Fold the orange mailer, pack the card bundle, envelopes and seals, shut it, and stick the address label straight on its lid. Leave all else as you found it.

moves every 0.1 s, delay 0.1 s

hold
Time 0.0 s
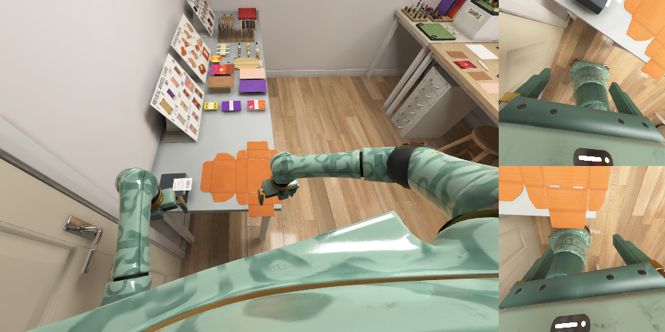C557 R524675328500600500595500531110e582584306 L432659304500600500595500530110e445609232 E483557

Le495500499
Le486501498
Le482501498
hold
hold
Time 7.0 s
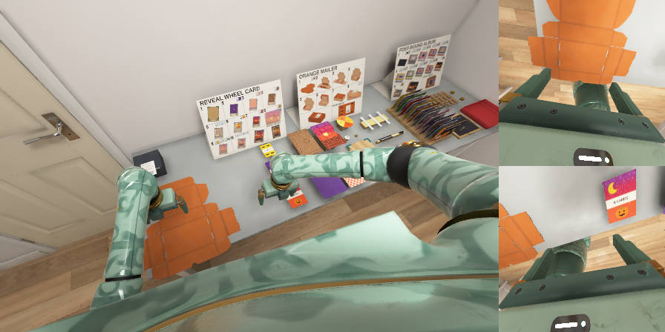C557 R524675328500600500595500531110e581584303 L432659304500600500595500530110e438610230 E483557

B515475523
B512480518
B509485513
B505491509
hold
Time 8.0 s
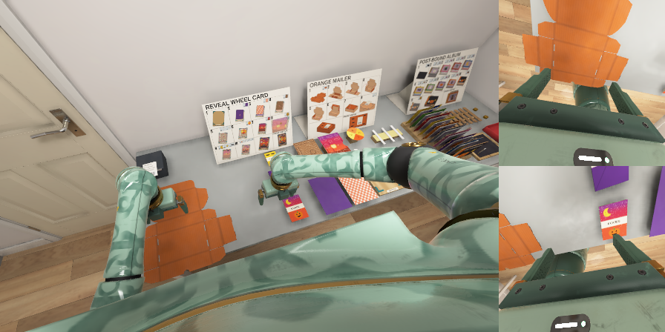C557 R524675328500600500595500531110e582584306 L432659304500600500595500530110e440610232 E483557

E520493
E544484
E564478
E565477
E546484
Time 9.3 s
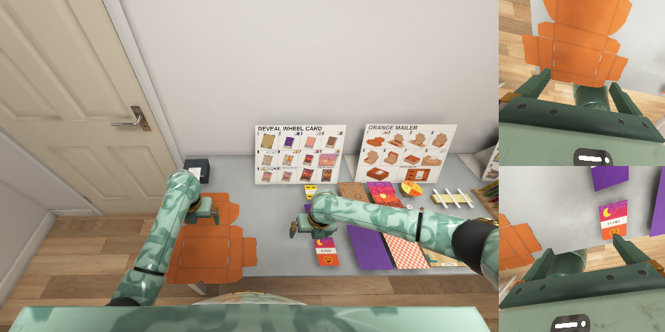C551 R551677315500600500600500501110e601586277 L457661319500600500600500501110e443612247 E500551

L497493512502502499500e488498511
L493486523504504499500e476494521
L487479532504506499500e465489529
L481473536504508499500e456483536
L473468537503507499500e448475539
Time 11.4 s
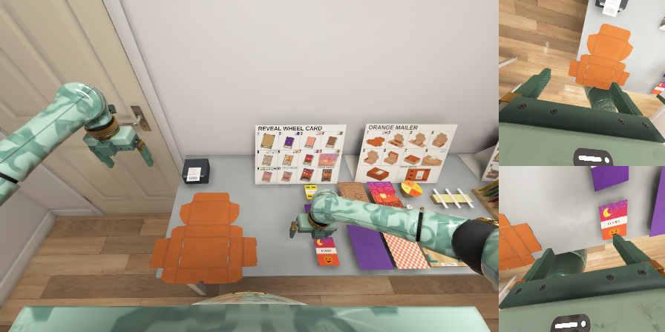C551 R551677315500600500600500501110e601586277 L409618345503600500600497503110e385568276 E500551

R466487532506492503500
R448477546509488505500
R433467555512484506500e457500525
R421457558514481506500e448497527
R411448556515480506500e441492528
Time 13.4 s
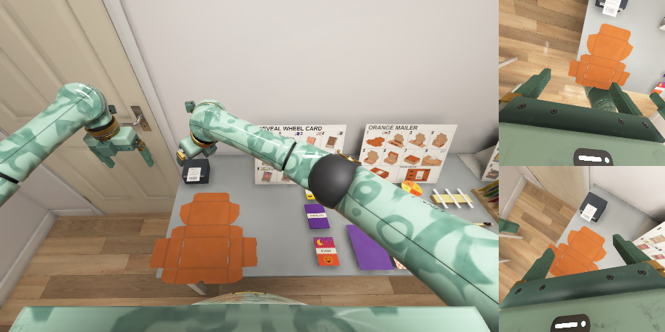C551 R456617357464587534569500572110e537570298 L409618345503600500600497503110e386569276 E500551

R501511500e499519497 L501511499e496507500
R500516499e499523498 L500516499e496512500
R499519500e499524498 L500519500e497516500
R500523500e498527498 L500523500e498519501
R500527500500499500500e498529497 L500526499e498521500
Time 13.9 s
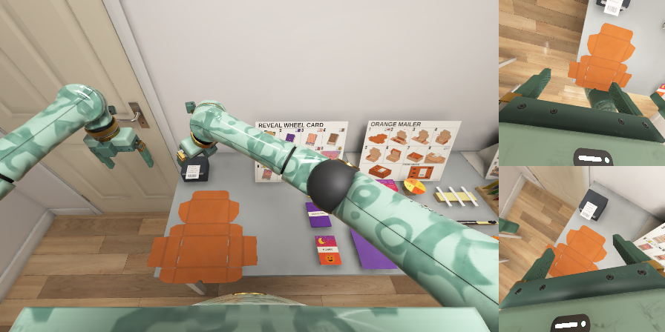C551 R457617357464587534569500572110e536572297 L409618344503600500600497503110e384567275 E500551

R500526499e499528498 L500527500e498521500
R500525499e499527499 L500525500e498521500
R501523500e500526500 L500522499e498521501
R500522500e500525500 L501521499e498520500
R500520500e500525500 L501520500e498519501
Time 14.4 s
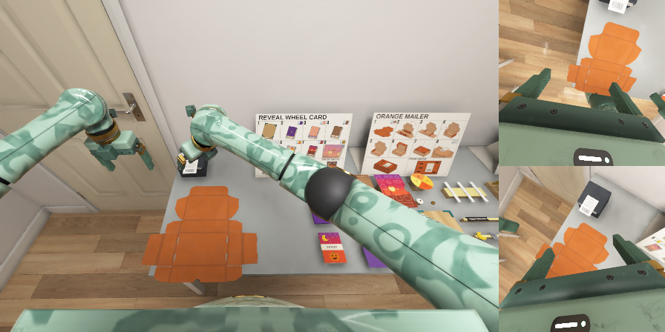C551 R457619356464587534568500573110e535574295 L409620343503600500600497503110e383566274 E500551

R500520499e500525500 L500521500e498520501
R500520499e500524501 L500520500e498519501
R501521500e500524501 L500520499e497519501
R500521500e500525501 L500521499e498520501
R500521500e500526501 L500521499e498520501
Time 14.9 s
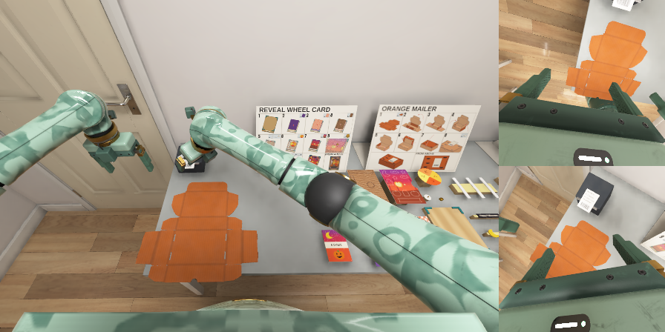C551 R457619354464587534568500573110e535576293 L409620341503600500600497503110e382565273 E500551

R500520499e500526501 L500521500e497520502
R500521499e500526501 L500521500e497520502
R500523500e500526501 L500522500e498521501
R500522500e500526501 L501521500e497520502
R501520500e501526501 L501520500e497520502
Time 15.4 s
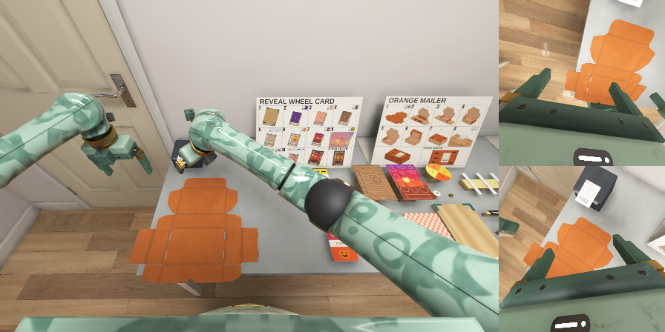C551 R457619352464587534568500573110e536578291 L409620339503600500600497503110e381564271 E500551

R501521500e501526501 L500521499e497520501
R500520500e500525502 L500520499e497519501
R500521499e500526501 L500521499e497519502
R500520499e500526501 L500520500e497520502
R500520499e500526501 L500520500e497519502
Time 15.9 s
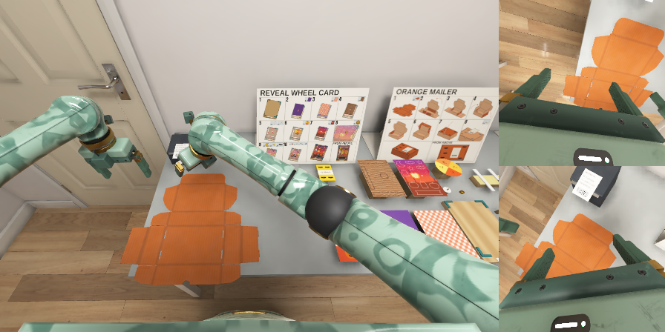C551 R457619349464587534568500573110e536581289 L409620336503600500600497503110e379563269 E500551

R500520500e500526501 L500519500e497519502
R500520500e500526501 L500519499e496519502
R500519499e499527501 L500520499e496519502
R500518499e499527501 L501519500e496518502
R500516500e499526502 L500516500e495517502
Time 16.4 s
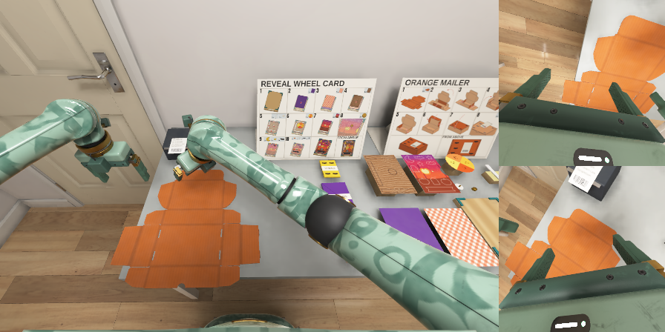C551 R457619345464587534568500573110e536584286 L409620332503600500600497503110e378562266 E500551

R500512500e498523501 L500511499e495513502
R500507500e497516499 L500507499e497508501
R500502499e498507498 Le499502500
Re499502498
hold
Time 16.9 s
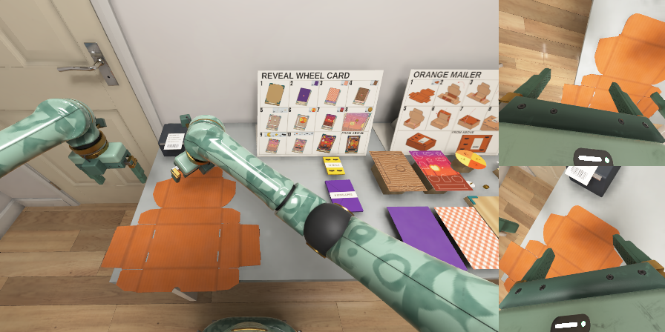C551 R457616342464587534568500573110e535585283 L409617329503600500600497503110e376560264 E500551

hold
hold
R500512500500500500473 L500510507500500501476
R499524500500501500460 L500519514500500502460
R499532500500501500460 L500526519500500503468
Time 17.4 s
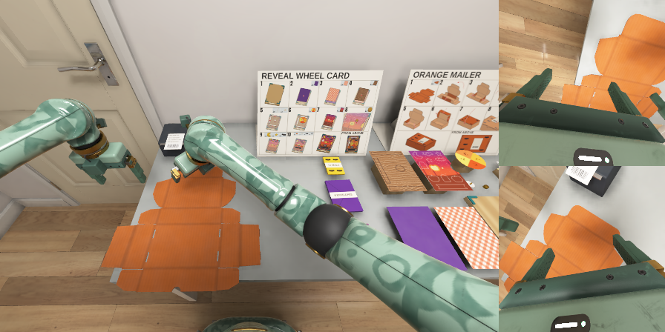C551 R457618342464587534568500573099e535586283 L409618330503600500600497503090e376561265 E500551

R499532499501500500460 L500527520501500503464
R499532499501500500466 L500531519501500503500
R499531499500500500469 L500535516
R499530500 L500536510500500502500
R499529500 L500533504
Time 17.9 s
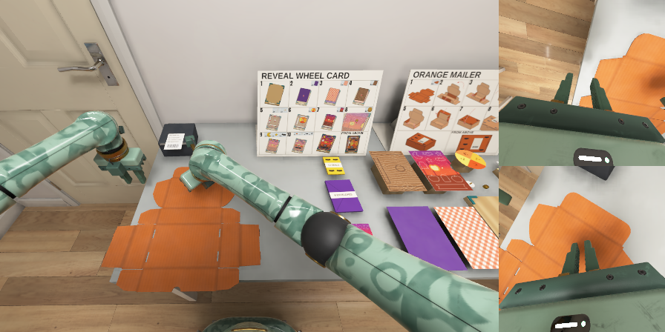C551 R456635342464587535569500572000e534588280 L409634340499600500600501503034e386569272 E500551

R500524499 L501526501
R500517499 L501519500
R501509499 L501510500
R501508499500500500500
hold
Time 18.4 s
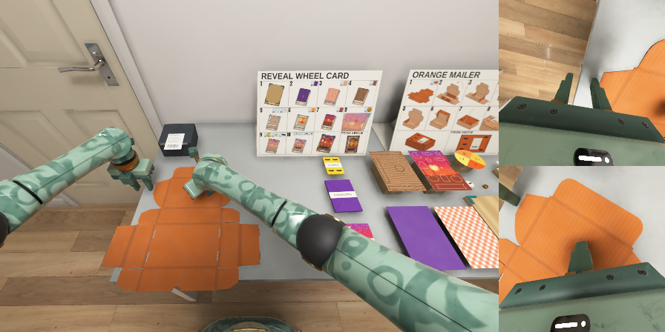C551 R455644343464586535569499573000e532588279 L409645342498600500600502503034e390574274 E500551

hold
L502502500
L503501500
L506501500
L508501500
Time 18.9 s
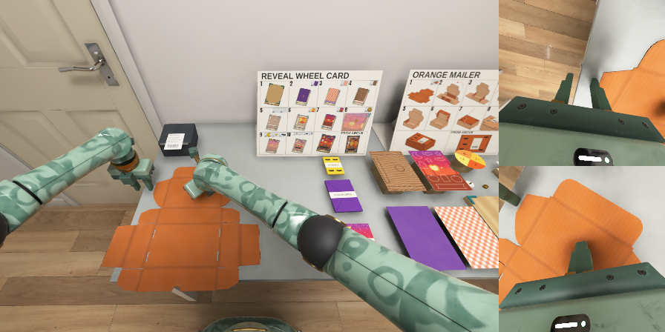C551 R455644343463586536569499573000e532589279 L409645342497600500600503503033e390574274 E500551

hold
L503501501
L503499501
L503497501500500498500
L503495501500500493500
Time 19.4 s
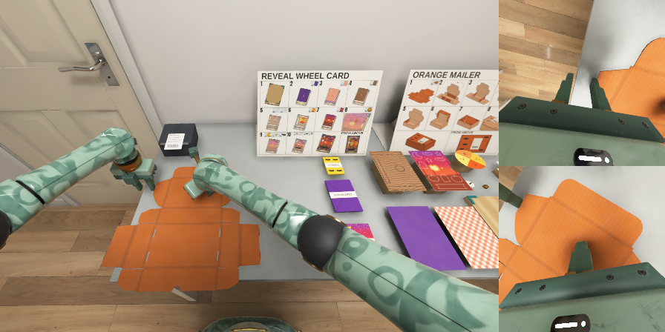C551 R456644343464586536569499573000e533589279 L411645342497600500600503503032e391574275 E500551

L504493501500500487500
L505494500500500483500
L507494500501500480500
L508494500501500480500
L510494501500500479500
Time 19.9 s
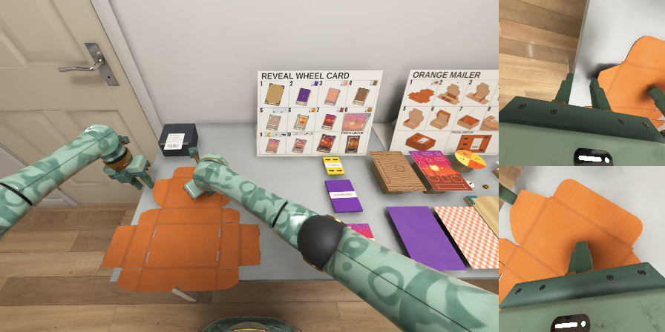C551 R456644342464586536569499573000e533589279 L412642341518598501598482503032e388574271 E500551

L512495501500501479500
L512496501500500480500
L509494500500500480500
L505493500500500480500
L505497501501500480500
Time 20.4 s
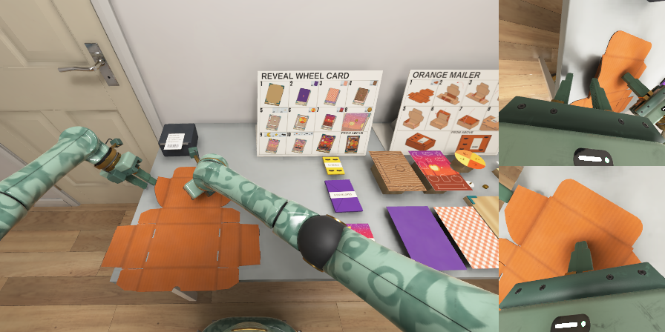C551 R455644342463586536569499573000e532589279 L416639342552586501586448502034e389576270 E500551

L509503501500500482500
L514505500500500489500
L516504500
L514503500
L511502501500500500480
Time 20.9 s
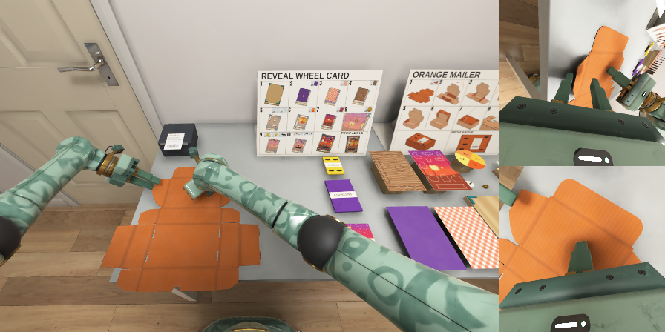C551 R455644342463586536569499573000e532589279 L421639342571571502571429502034e393579272 E500551

L506504501
L502507500
hold
hold
L500501501
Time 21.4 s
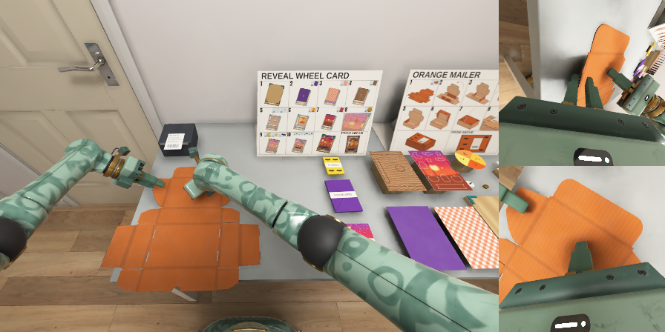C551 R455644342463586536569499573000e532589279 L424642342571571502571429502014e394580272 E500551

L500501501500500500486
hold
hold
hold
hold
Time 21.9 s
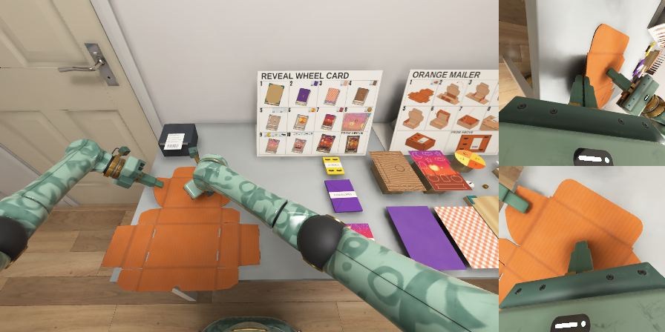C551 R455644343463586536569499573000e532589279 L425641342571570502570429501001e395580273 E500551

hold
R501498499
R504489496 L500501501
R514485487500500501500 L509498503503500500500
R527488475502500503500e541527485 L521495505506500499500
R537494467503500504500 L531492508509500497500
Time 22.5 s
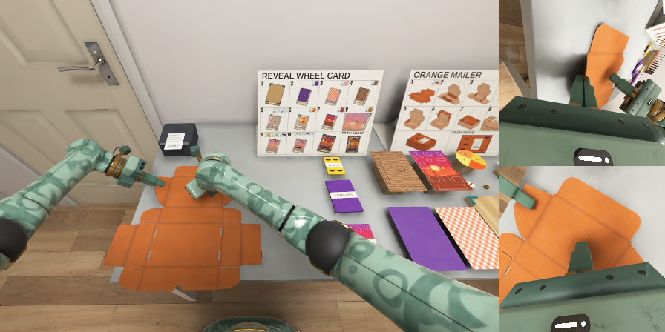C551 R460640338463586536569500572000e537592277 L427641342572570504570428500001e395581272 E500551

R540498463504500504500 L536489510511501496500
R541500462504500504500 L539489510511501496500
R541499462504500504500 L540488510512501495500
R542499462503500503500 L540488510512501495500
R542499461503500503500 L540487511512501495500
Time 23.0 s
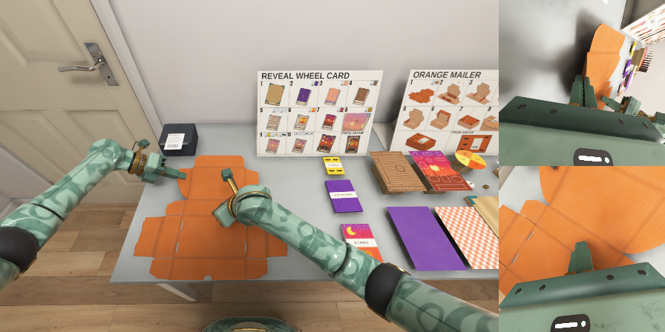C551 R480639320457580542569500572000e563606263 L446636348576563515564425484001e397585269 E500551

R541499462504500504500 L540488510512501496500
R538500464504500504500 L539489509511501496500
R531505471503500503500 L533490508510500496500
R522511480502500502500 L526491507508500497500
R511517489 L515495504505500498500
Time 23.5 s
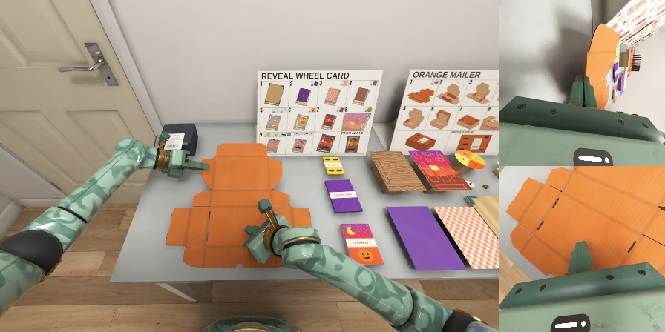C551 R499640303452575546569500572000e587607245 L465630353581553525559425469001e404590270 E500551

R504518496
R501512499
hold
hold
hold
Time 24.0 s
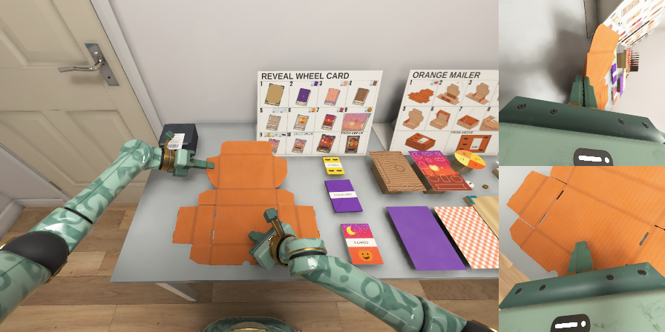C551 R501644302451573547569500572000e591606241 L468629354581552526558426467001e406591270 E500551

L499495497505501498500
L499491494510502497500
L498488490513503495500e490507482
L498486488515504494500
L497485486517505494500
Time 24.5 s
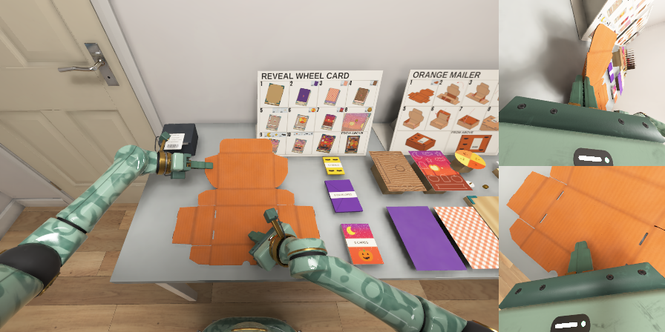C551 R501643302450573547569500573000e591606241 L468626351585543531553429454001e404593265 E500551

L498486486517505494500
R501508500 L499488486517506495500
L499488486517507495500
L499489485517507495500
L499490485516507495500
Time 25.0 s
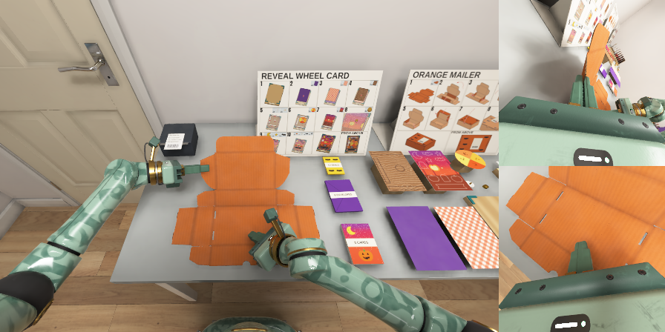C551 R501643302450573547569500573000e591606241 L467619344591524534542443429001e403599255 E500551

L499491484516508496500
L500492484516508496500
L500493484516508497500
L499494484516509497500
L500496486512511496500
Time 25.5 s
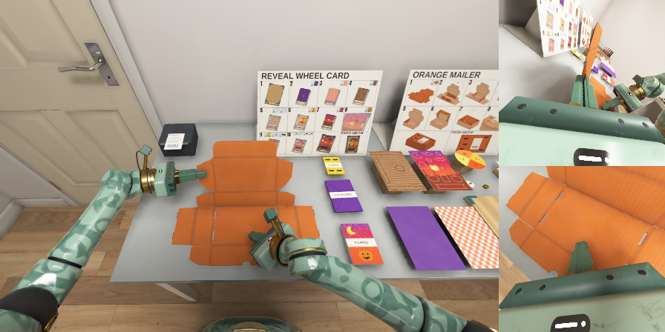C551 R501643302451573547569500573000e591607241 L467614336596509527528466410001e406602250 E500551

L500497488507514496500
L500497489505516496500
L500499488505516496500
L500500483509513497500
L500500478513510499500
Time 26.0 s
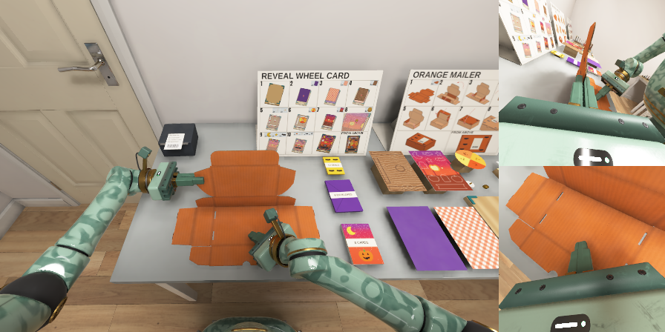C551 R501644302451573547569500573000e591606241 L467613329600500504503479402001e407601255 E500551

L500503475515508500500
L500505476516508500500
L500508479515510500500
L500510481513513501500
L500512482512514502500
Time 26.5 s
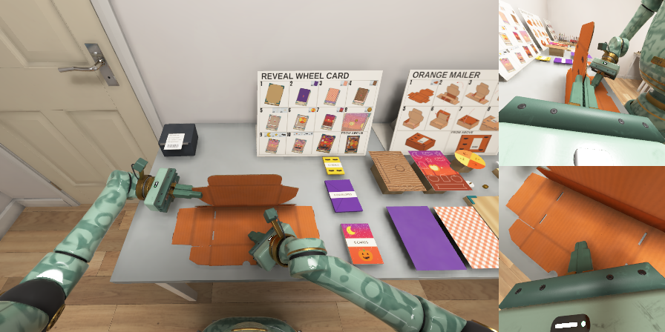C551 R501644302450573547569500573000e591607242 L468615318599501488488509401001e407602253 E500551

L500513484512514503500
L500514487511514504500
L500514489511515504500
L501516490511515505500
L501519490510514506500
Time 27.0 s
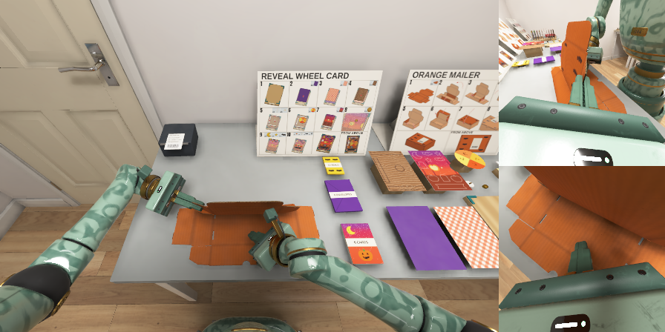C551 R501644302450573547569500572000e591607242 L468619311593510465463529412001e408600259 E500551

L501522492509512507500
L500523494507509507500
L500518496504506507500
L499514498500502505500
L499509502496499504500
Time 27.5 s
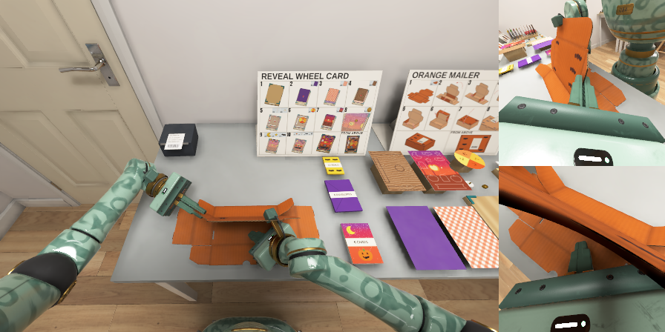C551 R501644303451573548569499572000e591607242 L469623308586520454449538423002e410598264 E500551

L499504506492496502500
L498498509489493501500
L498493512487491500500
L498490513486490500500
L498489514485489500500
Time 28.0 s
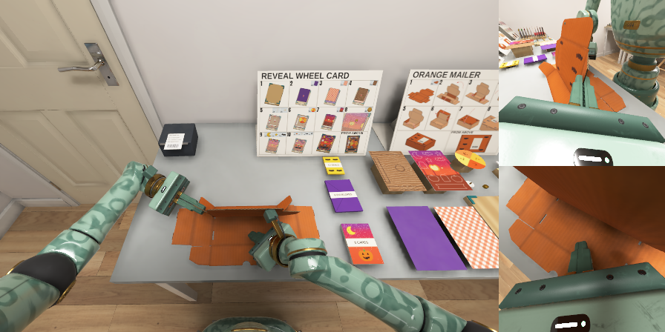C551 R501643302451573547569500572000e591607241 L468621310591510460458527413001e409598263 E500551

L498489515486489500500
L498490516486488501500
L498491516486488501500
L499491517487487501500
L499491520488487501500
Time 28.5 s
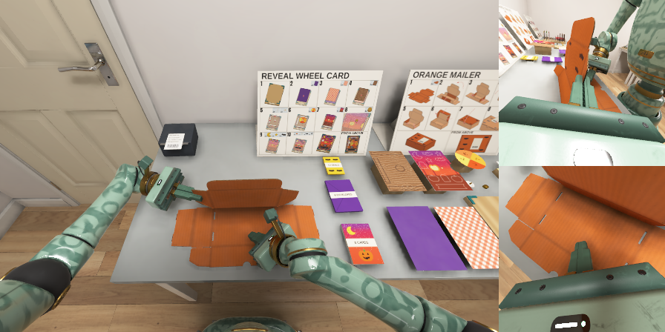C551 R501643302450573547569500573000e592606241 L468616318597500477478507403001e408599261 E500551

L500493522488487501500
L500495521490488502500
L500497517492491502500
L499498511
L500499505498498501500
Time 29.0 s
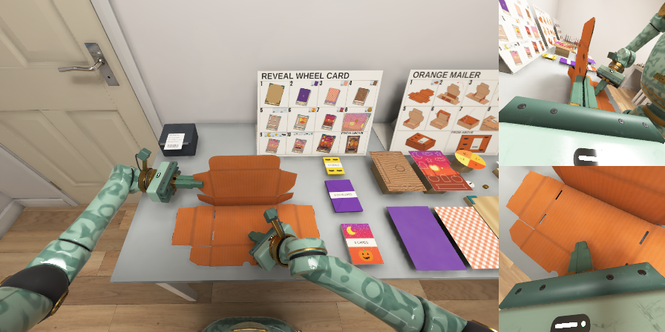C551 R501643302451573547569500573000e591606241 L467613327600498496496490401001e407600258 E500551

L500500502
hold
L500500501500500501519
hold
R500500501500500500510 L500500500500500500500
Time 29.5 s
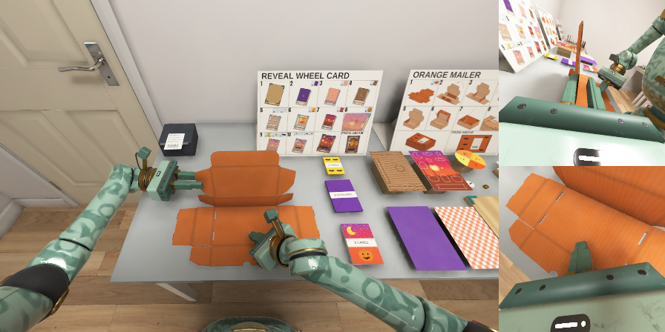C551 R501643302451573547569500572000e592606241 L467613328600499497497489401020e407600258 E500551

R500500501500500500505
hold
hold
hold
L487502497501499501500
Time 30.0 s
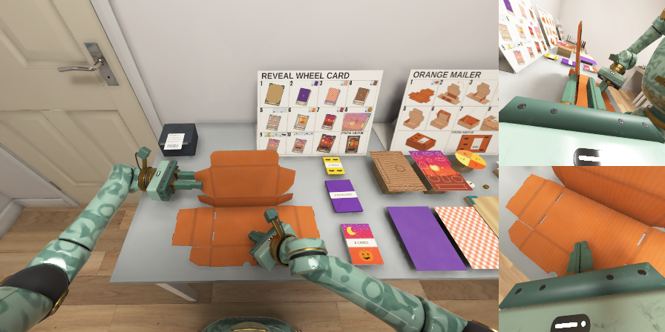C551 R501643302451573547569500572000e592606241 L467613328600499497497489401020e407600258 E500551

L475503493502498502497
L474504488500496507500
L482504485496493512497
L491504483494492515500
R500499499 L495503483493492515497
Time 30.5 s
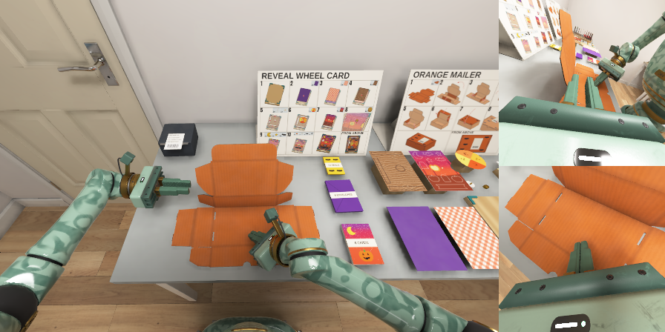C551 R501643302451573547569500572000e592606241 L458614322599511505506487401014e399599250 E500551

R500493498497500500500 L497503484492492515500
R499486498493501500500 L497503484492492516500
R497489502489503502500 L497503483493492516500
R495495507486506505500 L496503483493492515496
R494500510484508506500 L496503483492492515500
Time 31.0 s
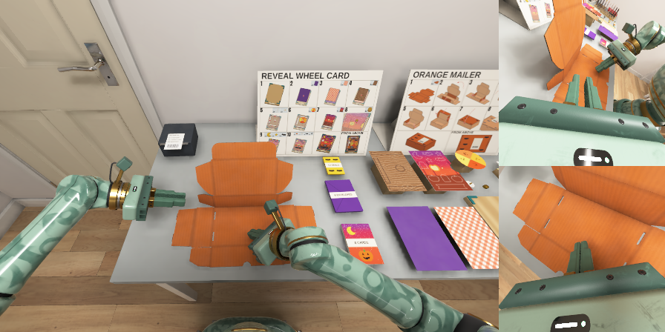C551 R500640302450577540571509570000e590606244 L456616314590540516526478406004e388593236 E500551

R495500511483508506500 L496503483492492516495
R494500510483508506500 L497503482493493516500
R495499509484508507500 L498504481493494516500
R494499509484508507500 L504507479494498517500
R495499509484508506500 L510509478496502518500
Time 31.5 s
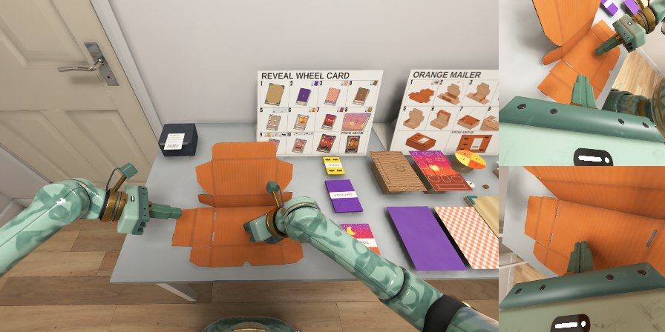C551 R497640307446581524577536552000e585607251 L455618304573566519545476414000e378583232 E500551

R494499510484508506500 L516511479498506517500
R495499510483508506500 L519511480499509516500
R494499510483508506500 L521512480499511516500
R494499509484508506500 L521512480500512516500
R494498510484508507500 L521511481500512516500
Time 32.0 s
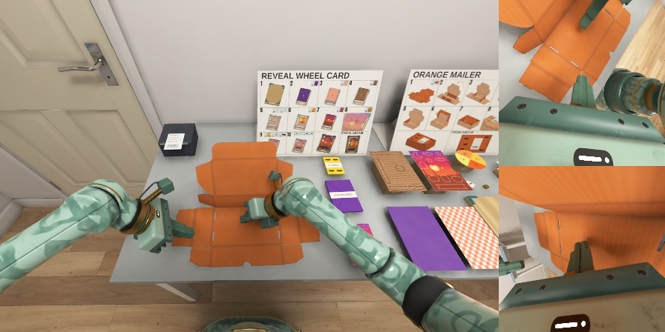C551 R494639312440580508578557526000e580605258 L464624294551585509538486409000e381585240 E500551

R494498509485508506500 L520511481500511516500e527517525
R494503508487506505500 L520511481499511516500e530517526
R493509505491504503500 L521511481499511516500
R493514503496502502500 L521510481500512516500
R493515501499501501500 L520510482500512516500
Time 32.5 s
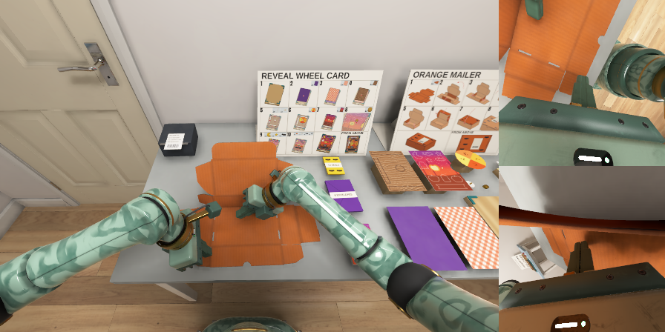C551 R490641316434575497575566504000e575604263 L475630284526597500522494403000e395593254 E500551

R496510499 L520511482500511516500
L519513482500511515500
L514521487500508511500
L508528493499505506500
R499507498 L503527497499502503500e509513485
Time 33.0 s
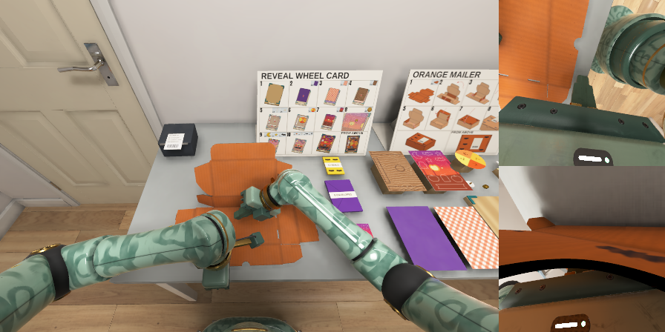C551 R489644317433574497574567503000e572605263 L484639277501600498505498400000e412597266 E500551

R499509498 L501520499e503510486
L500511500
hold
hold
L498502504
L497501507
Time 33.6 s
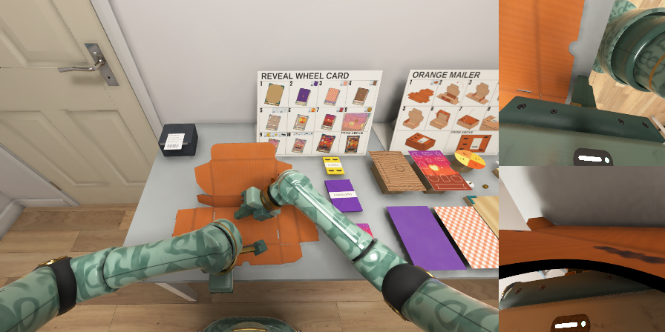C551 R489644317432574498574568503000e572605263 L484646276500600497504497400000e415601262 E500551

L497501510500499500500
L497501510
L498501508
L499501506
L499499504
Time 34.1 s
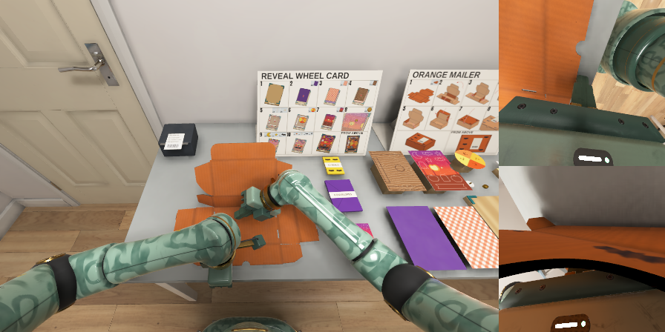C551 R489644317432574498574568503000e572605263 L484646279500600496505496400000e414600263 E500551

L499496503502500500500
L499493503504500500500
L499490504507500500500
L500489505508500500500
L500488506508500500500
